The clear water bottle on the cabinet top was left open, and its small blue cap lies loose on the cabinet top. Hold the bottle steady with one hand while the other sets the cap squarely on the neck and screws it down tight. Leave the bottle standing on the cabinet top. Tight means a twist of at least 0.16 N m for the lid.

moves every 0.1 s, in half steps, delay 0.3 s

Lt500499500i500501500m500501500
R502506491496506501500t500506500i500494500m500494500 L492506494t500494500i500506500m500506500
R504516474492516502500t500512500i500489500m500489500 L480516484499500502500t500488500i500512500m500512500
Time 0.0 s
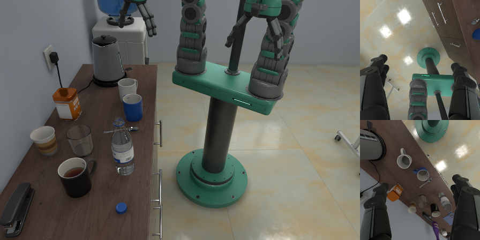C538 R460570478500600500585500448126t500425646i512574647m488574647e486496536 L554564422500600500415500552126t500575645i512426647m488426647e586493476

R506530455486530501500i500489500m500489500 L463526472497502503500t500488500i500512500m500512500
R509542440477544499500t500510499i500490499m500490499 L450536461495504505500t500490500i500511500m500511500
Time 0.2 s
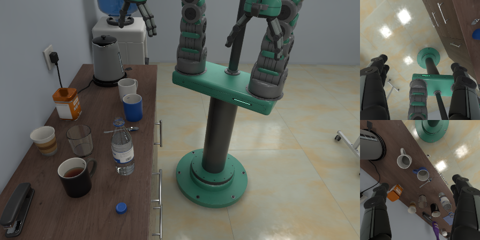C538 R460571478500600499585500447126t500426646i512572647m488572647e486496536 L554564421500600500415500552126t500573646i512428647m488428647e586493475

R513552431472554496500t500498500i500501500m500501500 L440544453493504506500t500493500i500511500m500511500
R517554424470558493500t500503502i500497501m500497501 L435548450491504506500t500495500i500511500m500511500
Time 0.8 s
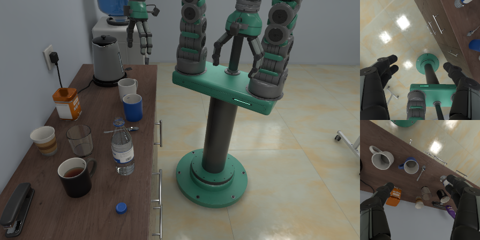C538 R464585458498597476549480415105t500438647i512560647m488560647e489501531 L537577408495600495416499555091t500557646i512449647m488449647e575500464

R518550438469560474500t500509501i500494501m500494501 L429550445490504509500t500491500i500505500m500505500
R517546441469560472500t500499500i500499500m500499500 L427550445488504509500t500491500i500505500m500505500
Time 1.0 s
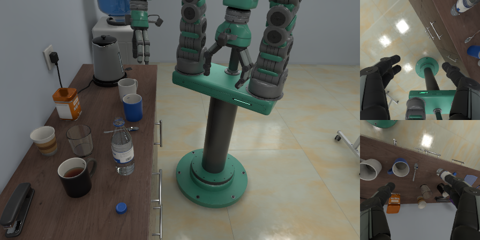C538 R466590450498594466528468409102t500439646i512558647m488558647e490503529 L530582402493599492418499557081t500553646i512455647m488455647e570504459

R515546443470558470500t500503500i500496500m500496500 L428548447488504509500t500491500i500504500m500504500
R514544445472558470500t500496499i500503499m500503499 L427552445490504509500t500491500
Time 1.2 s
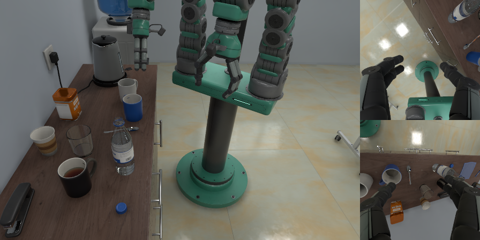C538 R468595444498590457505458410098t500442646i512557647m488557647e491506527 L523587396490599489418498558071t500548646i512461647m488461647e565508455

R512544448472556468500t500498499 L427550445490506509500t500500499i500503500m500503500
R513544452471556466500 L429550445489506507500t500496499i500506499m500506499
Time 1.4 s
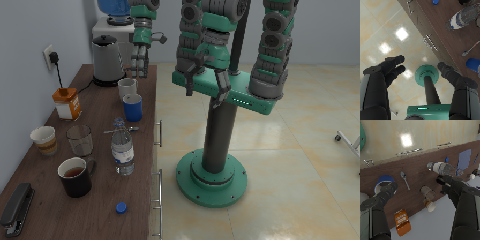C538 R470600438498586449482450415096t500443646i512555647m488555647e491509524 L515592390488598486419498559064t500543646i512462647m488462647e560512451

R512542454471556464500 L429550443489504507500t500499500i500501500m500501500
R510542456471554464500 L429548443490504509500t500493499i500503499m500503499
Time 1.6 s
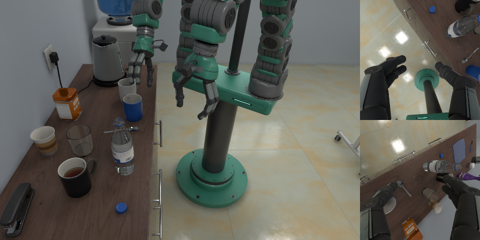C538 R471604432497582442460446426097t500442646i512556647m488556647e491512522 L508597385485597483420498561058t500539646i512464647m488464647e556517446

R509542459471554464500 L429554445490504509500t500498500i500498500m500498500
R507542461470554462500 L427552445488504509500
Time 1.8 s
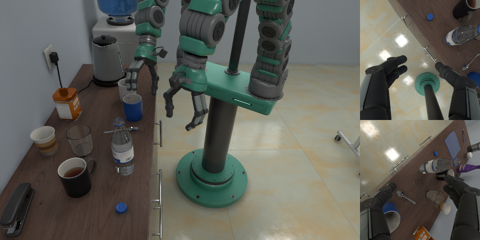C538 R472608427495576436439446441100t500441645i512558647m488558647e490516519 L501602378483597480421499562055t500539645i512467646m488467646e550522441

R506544466470552462500 L427550445487504507500
R502542467470550462500e432578489 L428550447489504507500
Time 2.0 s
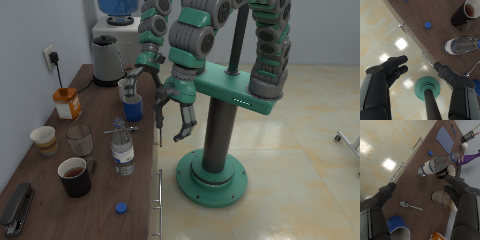C538 R473612422491570430423450460100t500441645i512558646m488558646e487520517 L494608373481596478422499563051t500536645i512467646m488467646e546528437

R498540467468550462500e437588484 L430556447491504506500
R499544469466550461500e445596478 L430556447491504506500
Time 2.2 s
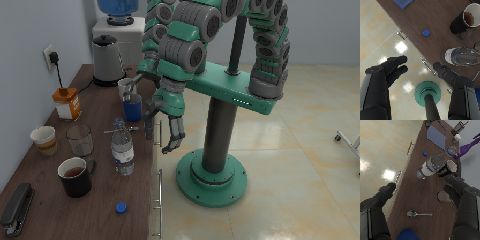C538 R474617419488565425411459480100t500441645i512558646m488558646e481527516 L486613366478594475423500564053t500536645i512466646m488466646e541535432

R497542472465546465500e455600476 L440558453
R494536473464540471500e458608479 L447552459
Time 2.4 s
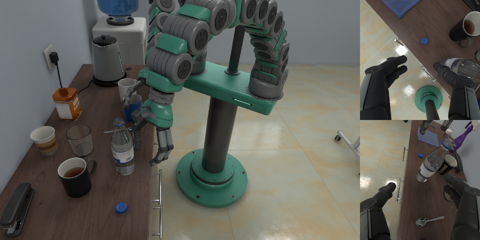C538 R473620415482559421404471500100t500441645i512558646m488558646e475535514 L479618361476593472424500565054t500536645i512465646m488465646e536543428

R490534476469532481500 L457550467
R487536478471526492500e477600473 L467542475
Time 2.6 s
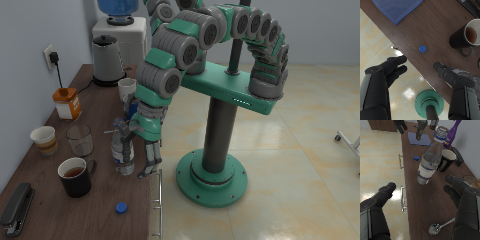C538 R473625412476552418403485519100t500441645i512558646m488558646e470545511 L472624356475592471425500566054t500536645i512465646m488465646e531551423

R486528485478520501500e495572468 L477530483
R488518491484512504500e504542472 L487524489
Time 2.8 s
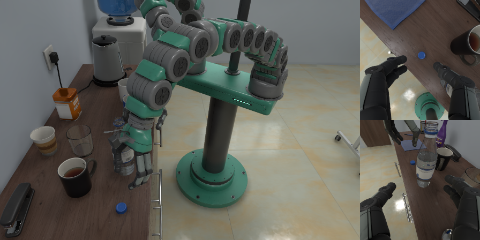C538 R471628409470545416405496531100t500441645i512558646m488558646e466556509 L468630352475592471425500566054t500536645i512465646m488465646e527560419

R492510494490506502500e504520481 L492510494
R497504497
